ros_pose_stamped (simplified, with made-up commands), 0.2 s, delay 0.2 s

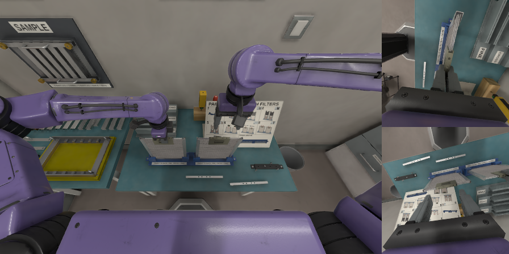R 383 -125 1093, 1 0 -100, 2 100 0, 66. L 400 116 959, 0 1 -100, 100 0 0, 10. Base. Head 0 55. Camera 122 0 1451, 57 0 -82, 0 -100 0
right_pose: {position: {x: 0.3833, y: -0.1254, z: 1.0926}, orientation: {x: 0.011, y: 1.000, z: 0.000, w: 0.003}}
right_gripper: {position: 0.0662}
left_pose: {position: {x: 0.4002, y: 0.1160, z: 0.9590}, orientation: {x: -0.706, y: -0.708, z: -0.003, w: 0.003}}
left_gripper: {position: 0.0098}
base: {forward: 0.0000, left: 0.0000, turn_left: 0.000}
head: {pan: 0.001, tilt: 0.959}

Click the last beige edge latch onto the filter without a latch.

right_pose: {position: {x: 0.3838, y: -0.1255, z: 1.0924}, orientation: {x: 0.011, y: 1.000, z: 0.000, w: 0.003}}
left_pose: {position: {x: 0.4001, y: 0.1159, z: 0.9468}, orientation: {x: -0.706, y: -0.708, z: -0.001, w: 0.003}}
left_gripper: {position: 0.0000}
base: {forward: 0.0002, left: 0.0000, turn_left: 0.000}
head: {pan: 0.000, tilt: 0.959}
